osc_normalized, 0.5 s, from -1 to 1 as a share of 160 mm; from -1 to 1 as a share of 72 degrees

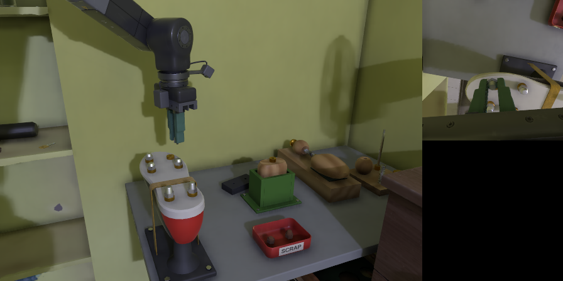R 581 -54 220, 0 0 -100, -33 -94 0, 14. Camera 31 -525 479, 77 53 -35, 56 -83 -1

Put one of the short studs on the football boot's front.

[-0.098, 0.018, -0.036, 0.001, 0.000, 0.088, 0.89]
